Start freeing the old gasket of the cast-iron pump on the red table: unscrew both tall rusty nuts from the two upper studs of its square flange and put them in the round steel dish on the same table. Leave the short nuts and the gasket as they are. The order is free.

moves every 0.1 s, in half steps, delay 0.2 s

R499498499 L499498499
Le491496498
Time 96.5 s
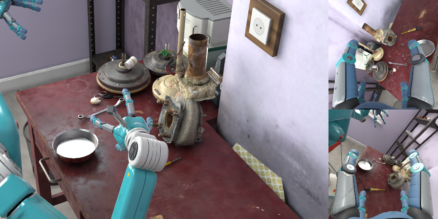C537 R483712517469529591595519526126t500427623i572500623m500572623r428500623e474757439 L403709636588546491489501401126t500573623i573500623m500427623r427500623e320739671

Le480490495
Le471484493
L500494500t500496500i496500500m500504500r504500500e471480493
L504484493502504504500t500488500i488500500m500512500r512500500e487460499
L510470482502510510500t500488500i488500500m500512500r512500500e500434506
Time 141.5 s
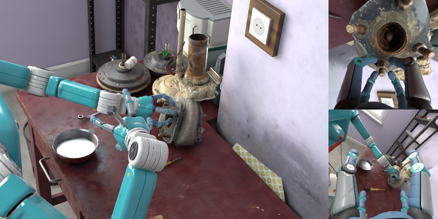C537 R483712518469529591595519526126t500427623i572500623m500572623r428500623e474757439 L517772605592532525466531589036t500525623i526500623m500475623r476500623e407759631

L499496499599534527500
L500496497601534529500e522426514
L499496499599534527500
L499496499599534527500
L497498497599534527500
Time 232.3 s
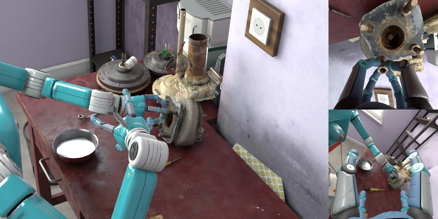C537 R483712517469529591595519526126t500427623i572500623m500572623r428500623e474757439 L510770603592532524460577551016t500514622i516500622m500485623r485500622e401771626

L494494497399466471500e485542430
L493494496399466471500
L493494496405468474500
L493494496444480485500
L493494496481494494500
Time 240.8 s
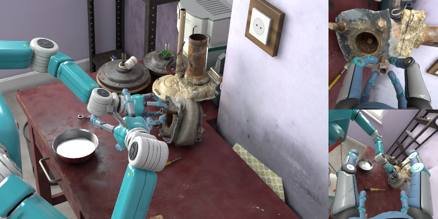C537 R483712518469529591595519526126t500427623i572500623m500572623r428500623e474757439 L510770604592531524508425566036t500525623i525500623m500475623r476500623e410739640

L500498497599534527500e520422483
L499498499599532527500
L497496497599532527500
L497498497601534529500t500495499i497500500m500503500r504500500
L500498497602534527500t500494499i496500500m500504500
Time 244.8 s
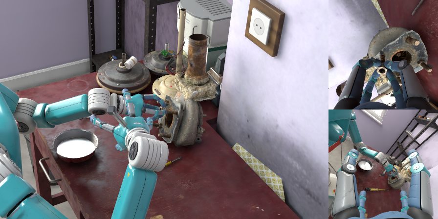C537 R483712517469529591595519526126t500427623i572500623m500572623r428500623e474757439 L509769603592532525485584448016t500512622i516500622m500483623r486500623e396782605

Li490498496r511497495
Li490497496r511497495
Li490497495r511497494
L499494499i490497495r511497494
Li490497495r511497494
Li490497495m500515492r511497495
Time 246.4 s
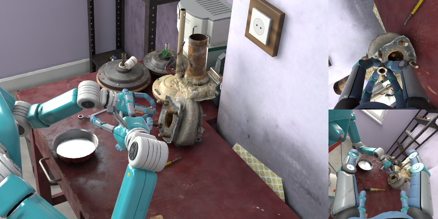C537 R483712517469529591595519526126t500427623i572500623m500572623r428500623e474757439 L495769600590542509469579447017t500513622i516500622m500483623r485500623e390786609

L414516487493528523500t500493497i486496493m500519489r515496492
L410524486493522523500i485496493m500519490r516496492
L407530486493514526500i485496493r516496492
L407536486492506527500i485496493m500518490r516496492
L409540485490498526500i485496493r515496492
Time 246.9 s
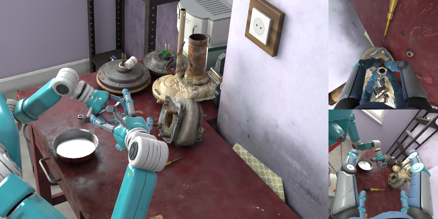C537 R483712518469529591595519526126t500427623i572500623m500572623r428500623e474757439 L473775596580559489444567451016t500512622i516500622m500483623r486500623e379792616

L413544486491492525500i485496493r515496492
L424542488493490523500i485496493r515496492
L441536490492494517500t500496498i488496494m500516492r513496494
L457528494494498513500t500498499i490496495m500514493r511496495
L471518496496500510500i490496495r511496495
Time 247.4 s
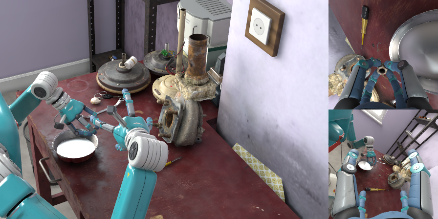C537 R483712517469529591595519526126t500427623i572500623m500572623r428500623e474757439 L451786593567573487434550444016t500512622i516500622m500483623r486500623e365798612

Li490496495m500515492r511496495
Li490496495m500516492r511496495
Li490496496r511496495
Li490496496r511496495
Li490496495r511496495
Li490496495r511496495
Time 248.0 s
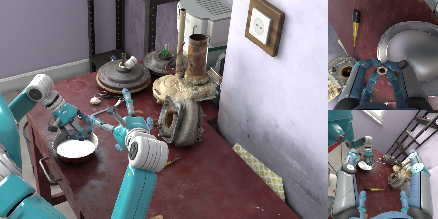C537 R483712518469529591595519526126t500427623i572500623m500572623r428500623e474757439 L447789593563576485432546443017t500513622i516500623m500483623r485500623e363799612

L500498500i490496495r511496495
Li490496495r511496495
Li490496496r511496495
Li490496496r511496495
Li490496496r511496495
L499500499i490496495r511496495
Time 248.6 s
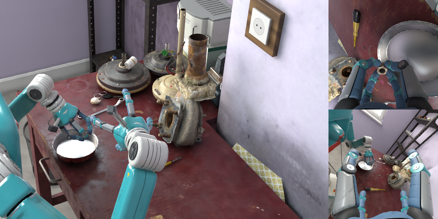C537 R483712517469529591595519526126t500427623i572500623m500572623r428500623e474757439 L447789593563576485432546443017t500513622i516500623m500483623r485500623e363799612

L499510499i490496495r511496495
L496520499i490496495r511496495
L496528499i490496495r511496495
L499532499i490496496r511496495
L499532501i490496496r511496495
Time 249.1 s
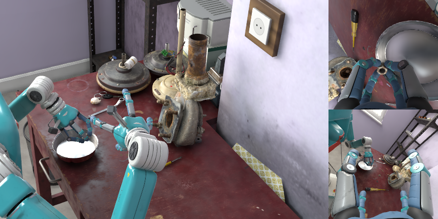C537 R483712518469529591595519526126t500427623i572500623m500572623r428500623e474757439 L447793592563576485432546443017t500513622i516500622m500483623r485500623e359800611

L497526500i490496496r511496495
L499518499i490496495r511496495
L499512499t500498499i492497496m500513494r508497496
Lt500499500i497499499m500504498r502499499
L500508497t500501500i501500500m500499500r498500501
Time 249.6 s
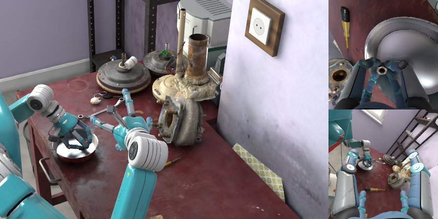C537 R483712517469529591595519526126t500427623i572500623m500572623r428500623e474757439 L447799592564575486432547443016t500513622i517500623m500483623r486500623e355800611

L499504499t500503500i502500500m500498500r496500501
L499502499t500505500i502500499m500498499r495500501
Lt500506501i503500499m500497499r493500501
Lt500513502i507500500m500493500r486500502
Lt500515502r485500502
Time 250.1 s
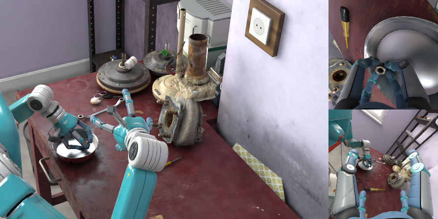C537 R483712517469529591595519526126t500427623i572500623m500572623r428500623e474757439 L447799592564576486432546443021t500513621i520500623m500479623r486500621e355800611

Lt500516503i503500501m500497501r484500503
L497500500t500515504m500501500r485500503
L494486500t500514504r485500503
L496468502500500500500t500504502i495500498m500505498r499500501
L506440505503498494500t500493498i489500495m500511496r513500496
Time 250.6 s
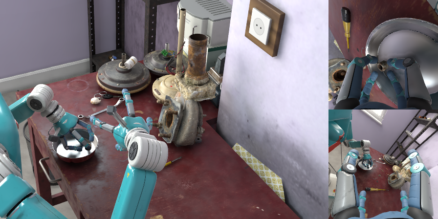C537 R483712517469529591595519526126t500427623i572500623m500572623r428500623e474757439 L446797592564576486432546443038t500526622i525500623m500475623r473500623e356800611

L519424512505496488500t500497500i503500500m500497501r503500500
L543436530508496483500m500494502
L563458546512496478500
L571474553513492474500
L571478553515490471500
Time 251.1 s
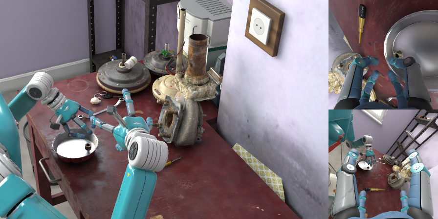C537 R483712517469529591595519526126t500427623i572500623m500572623r428500623e474757439 L453784598571569491439555444037t500526623i525500623m500475623r475500623e367797615

L568478547518490471500
L566478543518488471500
L566476540518488471500e516492509
L567474539520488472500e523490504
L570476536519486476500e535486497
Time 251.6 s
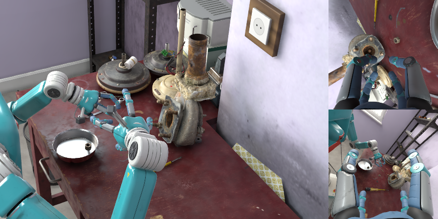C537 R483712518469529591595519526126t500427623i572500623m500572623r428500623e474757439 L473778611587548508462577449040t500526623i527500623m500473623r474500623e371794619

L570480530516486482500
L559486521512490489500
L540490515515496498500
L519494506547510510500
L504496501580526521500
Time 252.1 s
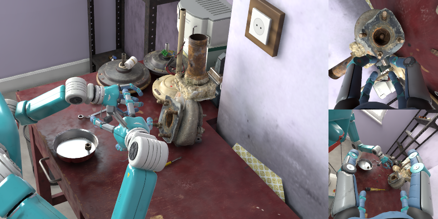C537 R483712518469529591595519526126t500427623i572500623m500572623r428500623e474757439 L492773620592531524480590461040t500526623i527500623m500473623r474500623e381790618

L499496501596532528500
L499496501601534529500e509442592
L500496500601534529500
L499496501599532527500
L499496499599534527500
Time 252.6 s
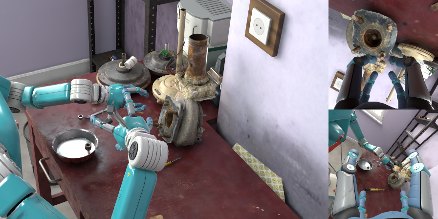C537 R483712517469529591595519526126t500427623i572500623m500572623r428500623e474757439 L493772621592531525461582541040t500526623i527500623m500473623r474500623e384777640

L499496499592532526500
L497496500558520517500e512452532
hold
hold
L500498500500500500500
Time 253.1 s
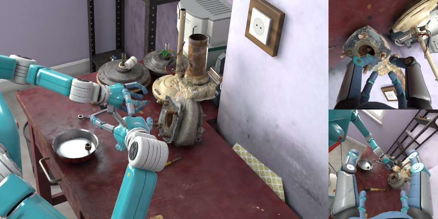C537 R483712518469529591595519526126t500427623i572500623m500572623r428500623e474757439 L493772621592531525467523592040t500526623i527500623m500473623r474500623e387763651

hold
L501496499t500499500m500501500r501500500
L511498499t500496498i494500498m500506498r506500498
L524500503t500499500i498500500m500502500r501500500
L534504507500500497500t500496499i494500498m500506498r505500498
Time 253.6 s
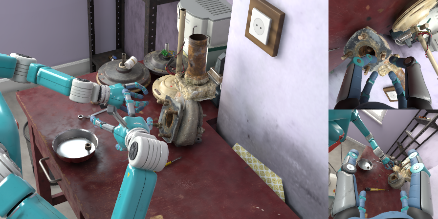C537 R483712518469529591595519526126t500427623i572500623m500572623r428500623e474757439 L494773621592531525467523592037t500525623i526500623m500475623r475500623e387763650

L541506508t500501501i501500501m500499501r499500501
L546510509
L547510510
L542508511
L532508510t500496500i496500500m500505500r504500500
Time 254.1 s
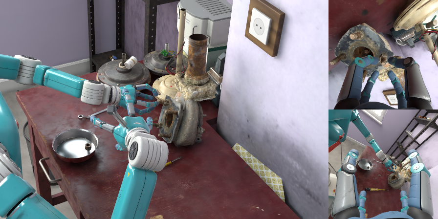C537 R483712518469529591595519526126t500427623i572500623m500572623r428500623e474757439 L505775623592530525468523592035t500524623i524500623m500476623r476500623e394762645

L522504506t500495500i495500500r505500500
L513502504t500495500i495500500m500506500r505500500
L506500500t500495500i495500500m500506500r505500500
L500498500t500495500i495500500m500506500r505500500
Lt500499500i495500500m500506500r505500500
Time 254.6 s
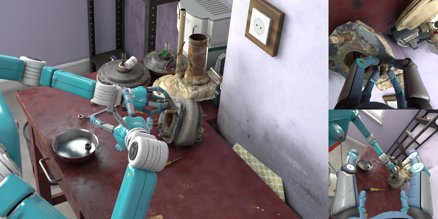C537 R483712518469529591595519526126t500427623i572500623m500572623r428500623e474757439 L512778625592530525468524592025t500520623i520500623m500481624r481500623e397761642

Li495500500m500502500r506500500
L499496499494496497500i500500499m500501499r506500500
L500498500458484487500t500497499i497500499m500504498r502500499
L500498500421474477500t500493497i490500496m500511495r507500496e490546467
L499498499402470474500t500489495i483500492m500515492r512500492
